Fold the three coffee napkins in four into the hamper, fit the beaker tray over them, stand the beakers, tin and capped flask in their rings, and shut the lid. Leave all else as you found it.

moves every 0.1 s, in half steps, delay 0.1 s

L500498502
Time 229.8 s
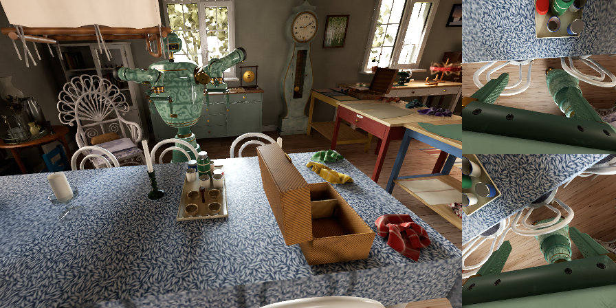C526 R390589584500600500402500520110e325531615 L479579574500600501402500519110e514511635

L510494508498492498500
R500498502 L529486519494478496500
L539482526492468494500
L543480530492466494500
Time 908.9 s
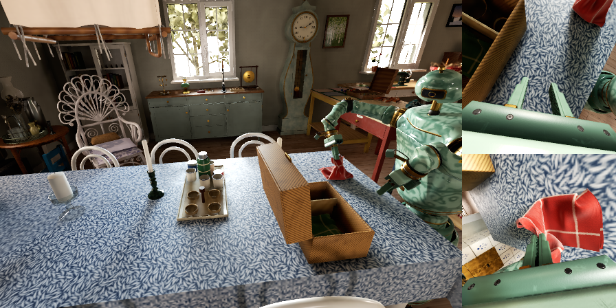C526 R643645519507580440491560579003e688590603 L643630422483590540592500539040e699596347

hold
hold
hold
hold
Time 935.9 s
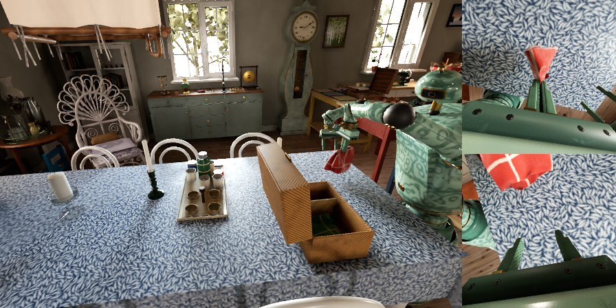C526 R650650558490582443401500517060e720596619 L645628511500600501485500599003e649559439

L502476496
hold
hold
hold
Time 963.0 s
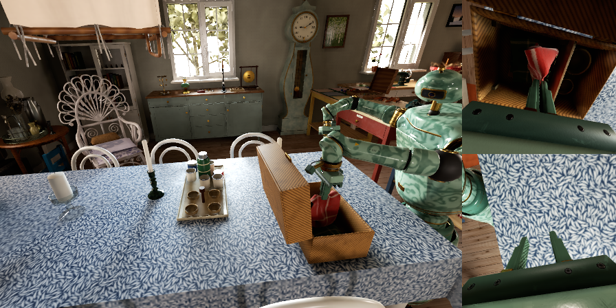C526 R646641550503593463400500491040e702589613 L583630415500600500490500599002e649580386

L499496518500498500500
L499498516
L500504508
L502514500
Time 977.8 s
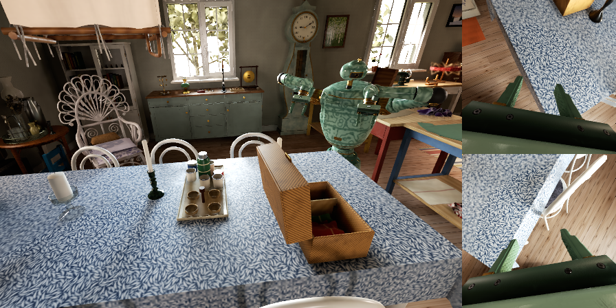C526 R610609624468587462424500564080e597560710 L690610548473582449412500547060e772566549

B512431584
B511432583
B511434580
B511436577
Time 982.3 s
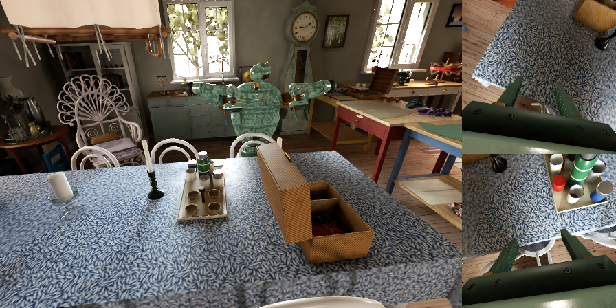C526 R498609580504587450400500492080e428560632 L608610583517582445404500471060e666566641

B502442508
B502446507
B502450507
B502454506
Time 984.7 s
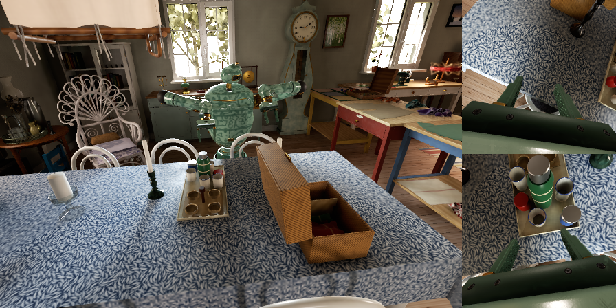C526 R461630552505587450400500490080e393571605 L563610582520582446406500467060e618566643

R508570452
R506574452
R504570456
R503544474
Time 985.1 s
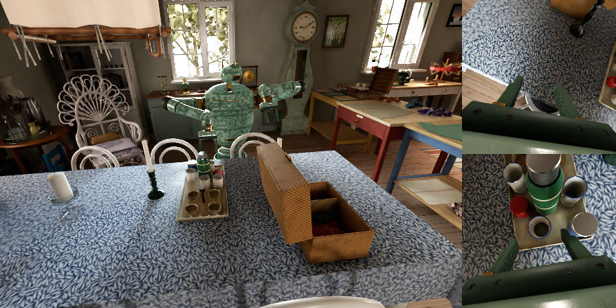C526 R463645541504587451400500491080e398581599 L563610582520582446406500467060e618566643

hold
hold
hold
R500500500
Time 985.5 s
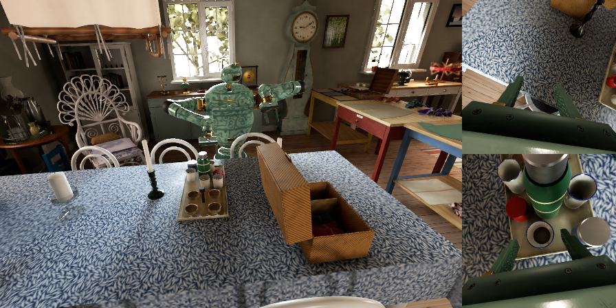C526 R463648539504587450400500491080e398582599 L563610582519582446406500467060e618566643

hold
R500500500
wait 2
R498498500
hold
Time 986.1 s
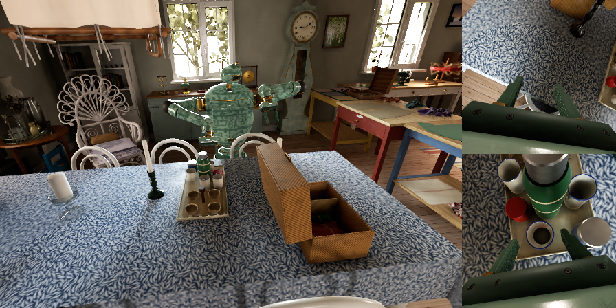C526 R463649539504587450400500491080e398582599 L563610582519582446406500467060e618566643

R500498500
R500508496
R501524488
R501536482e512516491
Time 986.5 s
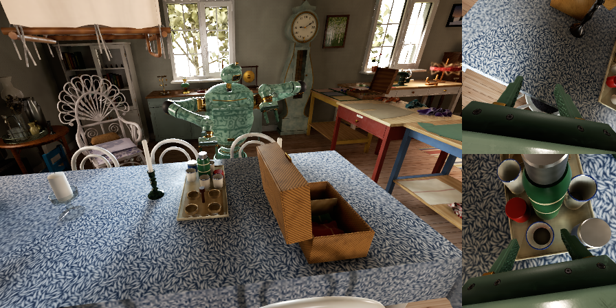C526 R462650538504587450400500491080e399584598 L563610582519582446406500467060e618566643

R501538482498500500500
R499528486
R500514494
R500502500
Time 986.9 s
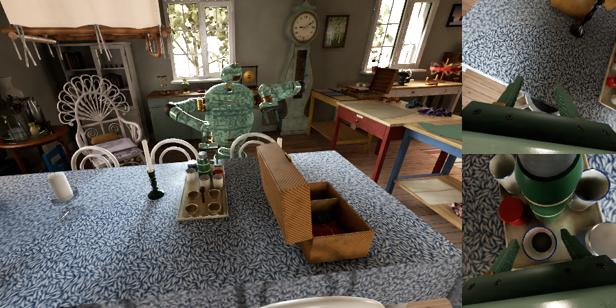C526 R462657534504586450400500491080e401587596 L563610582519582446406500467060e618566643

hold
hold
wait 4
R500498502500500500494
hold
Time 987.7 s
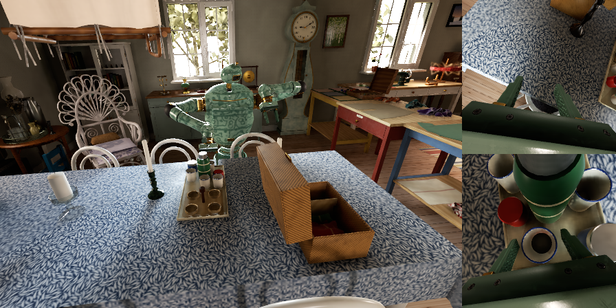C526 R463657534504586450400500491080e401587596 L563610582519582446406500467060e618566643

R500498500500500500494
hold
R500498502500500500494
hold
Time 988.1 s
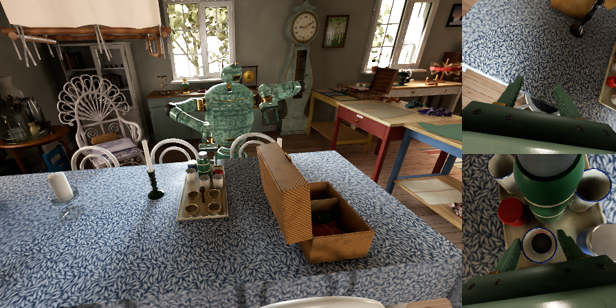C526 R463657534504586450400500491068e401587596 L563610582519582446406500467060e618566643

R498498502500500500494
hold
R500498500500500500494
hold
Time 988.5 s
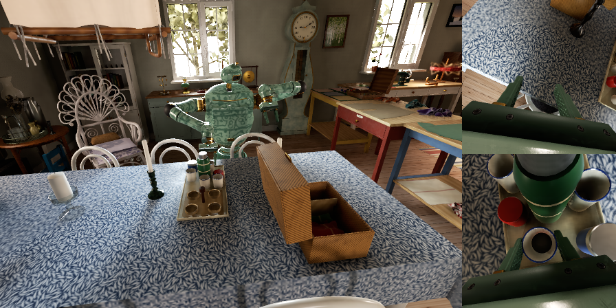C526 R462657534504586450400500491057e401587597 L563610582519582446406500467060e618566643

hold
hold
R500462506
R499426512
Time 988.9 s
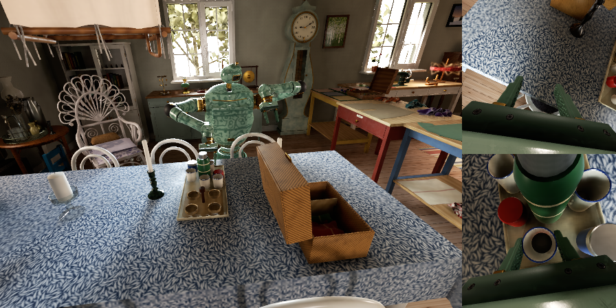C526 R462657534504587450400500491057e401587596 L563610582519582446406500467060e618566643

R497414524
R493422532
R494428534
R494430534
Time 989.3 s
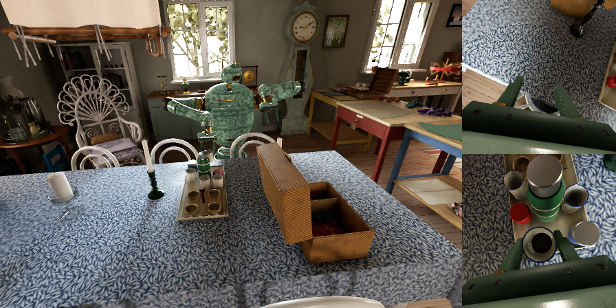C526 R462639539505586450400500491057e397579600 L563610582519582446406500467060e618566643

R494428536
R492430538e485456527
R488442549e477460531
R487456559502498500500e473468533
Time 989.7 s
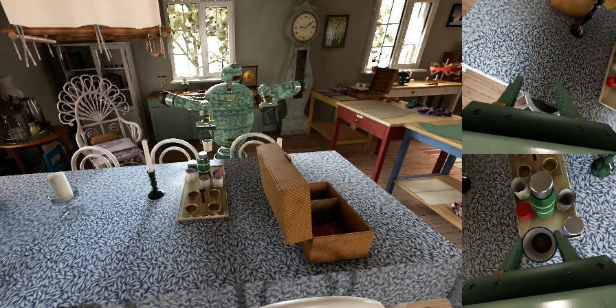C526 R460624549505586450400500491057e392568607 L564610582519582446406500467060e618566643

R485464565
R485464565500498500500
R485462565500496500500
R485462565
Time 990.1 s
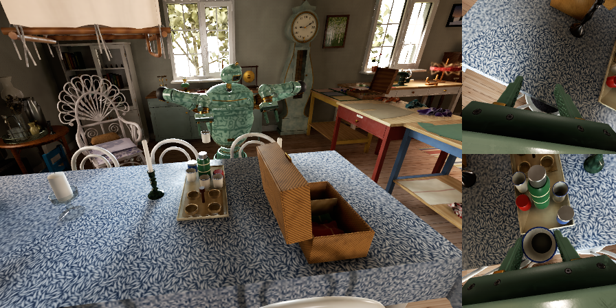C526 R457617560506586450401501489057e388564613 L563610582519582446406500467060e618566643

R485464565502498502500
R487466561
R492478538
R497492514500498500500
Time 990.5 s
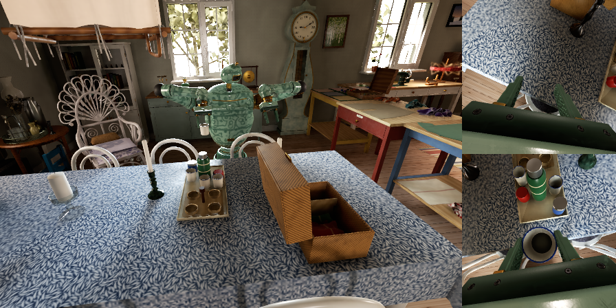C526 R455610574506586450401500487056e382560621 L563610582519582446406500467060e618566643

R500498502
R500498502500500500500
R500498502
B500499500
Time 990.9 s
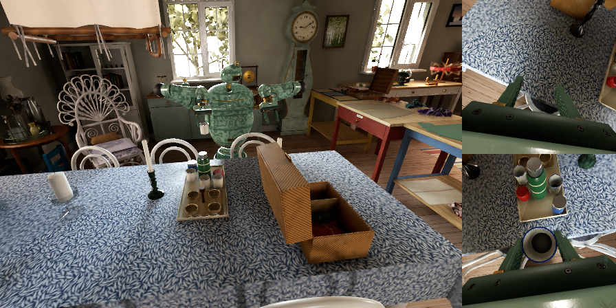C526 R455609574507586450401500487057e382560622 L563610582519582446406500467060e618566643

B502495496
B505488489
B509479481
B512471474
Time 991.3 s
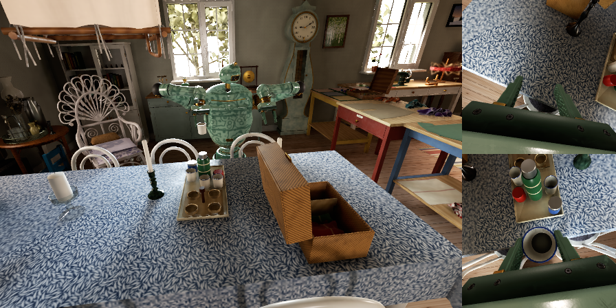C526 R449609573505586450401500489057e378560622 L558610579518582445405500469060e615566640

B515464468
B517457462
B519452457
B520448454
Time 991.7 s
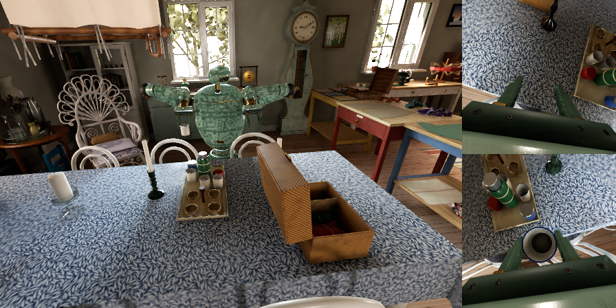C526 R420610570500587450400500499057e357560626 L529610565512582444402500479060e594566621

B521446452
B522445452
B521446453
B520449455
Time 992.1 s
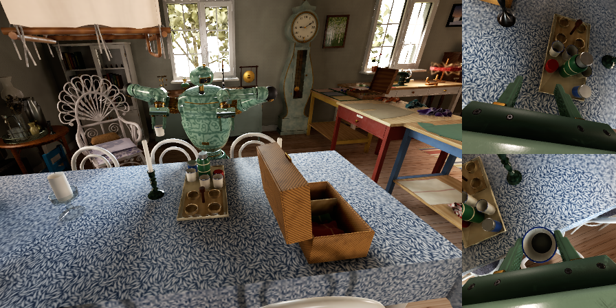C526 R379610572493587450401500514057e325560635 L486610550504582443400500493060e559566597

B519453458
B517458463
B514465469
B511473476
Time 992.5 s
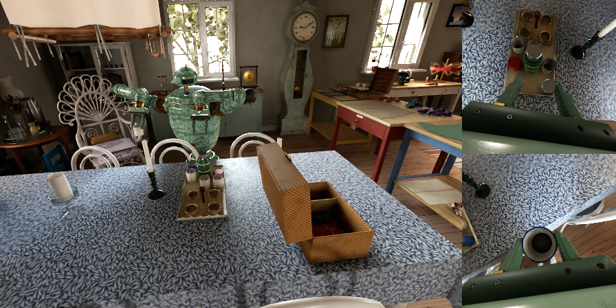C526 R342610578487587452404500526057e293560650 L445610543497582443400501506060e520566578

B507481484
B504490492
hold
hold
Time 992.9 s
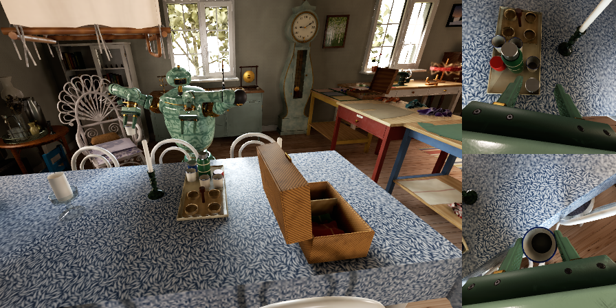C526 R333610580486586452404500529057e287560654 L435610542496582443400501509060e511566575

hold
hold
hold
hold
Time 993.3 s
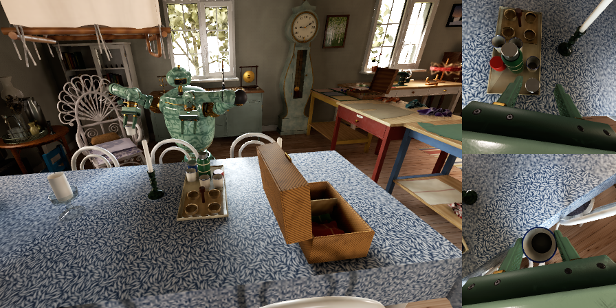C526 R333610580485586452404500529057e287560654 L436610542495582443400500509060e511566575

hold
hold
L504498496
L521498467498502500500
L539498436498504500500
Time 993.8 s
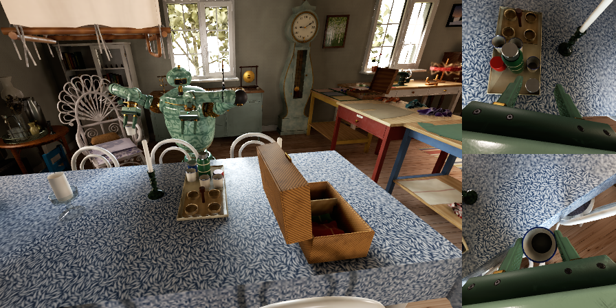C526 R334610580485586452404500529057e287560654 L436610542495582443400500509060e511567575

L549500422496504500500
L550498420496504500500
L549498422496504500500
L549496422496504502500
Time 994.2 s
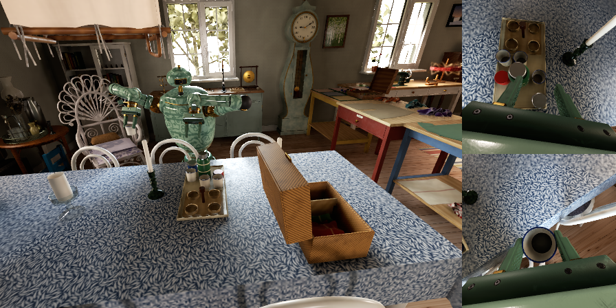C526 R334610580485586452404500529057e287560654 L445610527493581442401500512060e518575577

L548498420494504502500
L548498420494504500500
L539506424496506500500
L527514429496506500500
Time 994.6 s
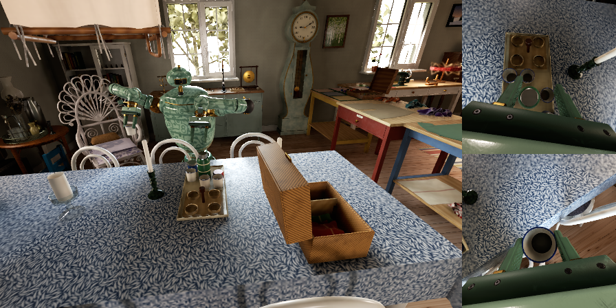C526 R334610580485586452404500529057e287560654 L456610507491579440401500515060e521582578

L521516431496506500500
L519516435496506500500
L512510459
hold
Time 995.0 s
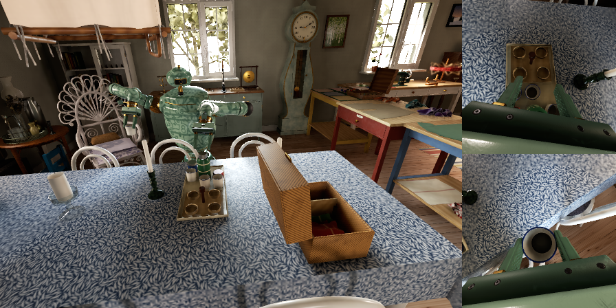C526 R334610580485586452404500529057e287560654 L460614494488579439402500520060e520584576

L500496500
hold
L502500496498502500500
L509508472498504500500e494498494
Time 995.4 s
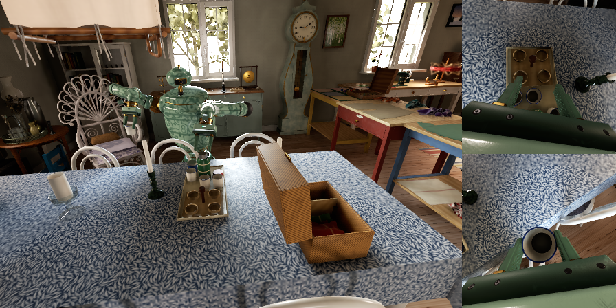C526 R334610580485586452404500529057e287560654 L461614492488578439402500520060e519584575

L516514445498506502500
L519518433498506502500
L519522433498506500500
L509540444498504500500
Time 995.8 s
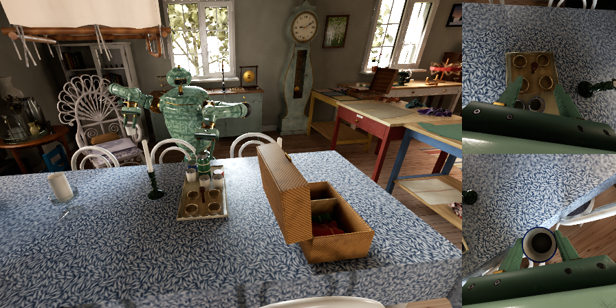C526 R334610580485586452404500529057e287560654 L464618480484577438403500524060e515585571

L498560454
L492570458
L492572460
L492572462
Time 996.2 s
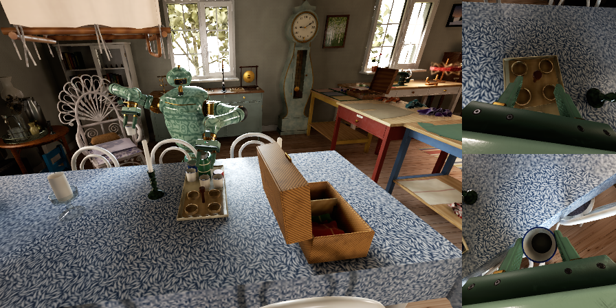C526 R334610580485586452404500529057e287560654 L464631470484577438403500526060e508591566

L490566464e463522476
L493542478
hold
hold
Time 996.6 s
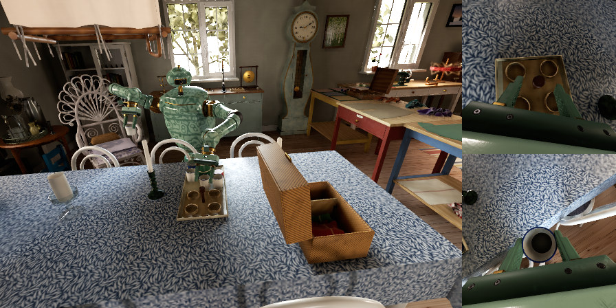C526 R334610580485587452404500529057e287560654 L462642464484577438403500526060e503594563

hold
L500500500
hold
L498506496500500500485
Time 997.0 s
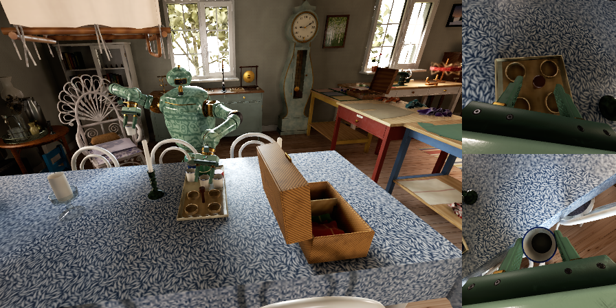C526 R334610580485587452404500529057e287560654 L463642464484577438403500525060e504594563

L495518488
L493530482
L493534480498500500500
L495534482
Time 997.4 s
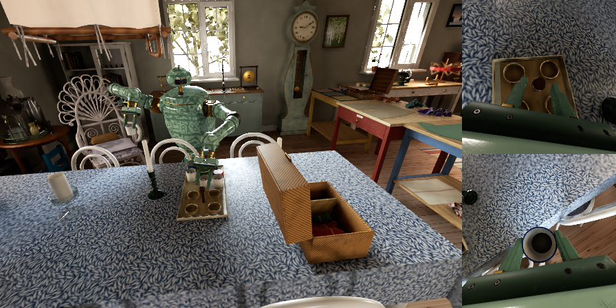C526 R334610580485587452404500529057e287560654 L462646462484577438403500526045e500596562

L495532482
L495524486
hold
L500500500
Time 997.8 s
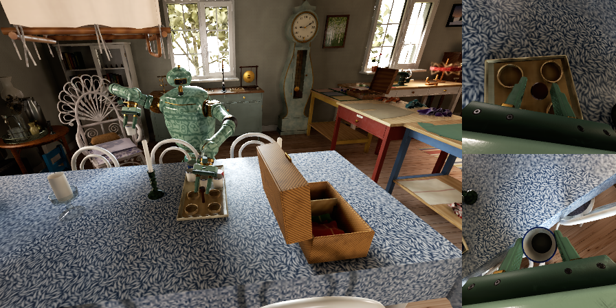C526 R334610580485587452404500529057e287560654 L460653458484577438403500526045e495600559

hold
hold
L500498500500500500460
L500498500500500500460
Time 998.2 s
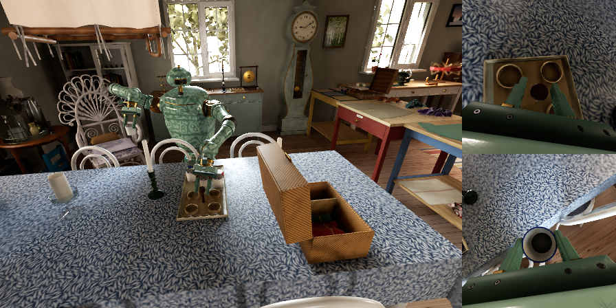C526 R334610580485586452404500529057e287560654 L460653458484576438403500526045e495600559

L500498502500500500466
hold
hold
hold
L502488502
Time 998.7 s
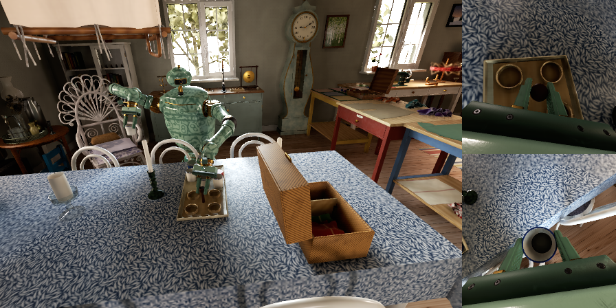C526 R334610580485587452404500529057e287560654 L460653458484576438403500526027e495600559

L502478502
L500472502500500502500
L500470502
L502462502
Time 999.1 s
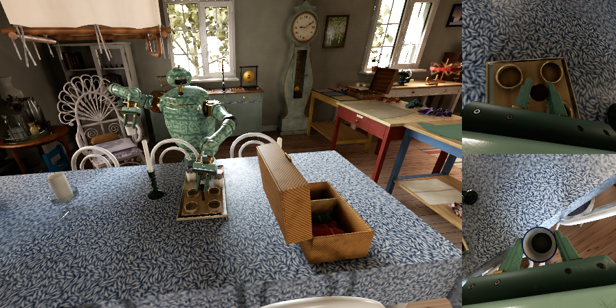C526 R334610580485587452404500529057e287560654 L460649458483576438403499526027e496598560

L500452502
L500446502
L500446502
L500446502
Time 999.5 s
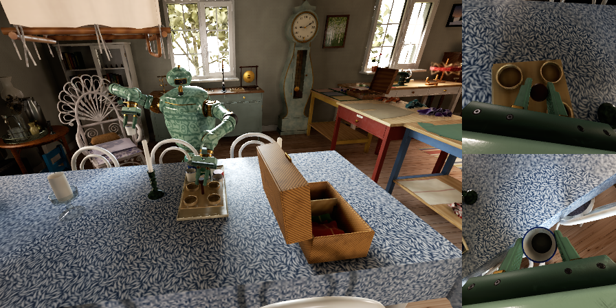C526 R334610580485587452404500529057e287560654 L461638458483576438403499526027e496594560

L500446502e498472500
L498432510e504464504
L497418520
L497410526
